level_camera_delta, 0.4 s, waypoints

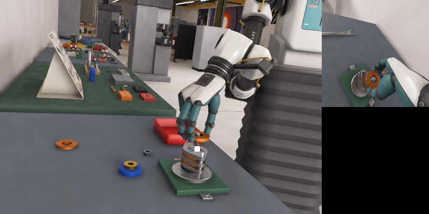R 110 219 655, 0 100 1, -73 0 -69, 50, tips 15 13 124, 24 78 125, 6 78 125, -10 42 57, -22 41 51. Base. Camera 333, 3 25 97, 99 -11 0

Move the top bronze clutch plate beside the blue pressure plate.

R460469499500500500485t500512498i499494499m500494498r500500500l500500500 B500500500
